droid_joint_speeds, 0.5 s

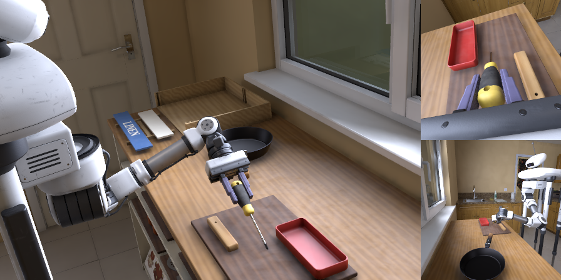R joints -77 58 73 100 64 98 74, 658 65 97, -13 -82 -56, -98 18 -3, 33. Torso joints 670. Base. Camera 74 -891 760, 43 81 -40, 85 -52 -12

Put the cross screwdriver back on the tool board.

[-0.04, -0.11, 0.12, -0.20, 0.14, 0.03, 0.27, 0.59, 0.000, 0.000, 0.000, 0.000]
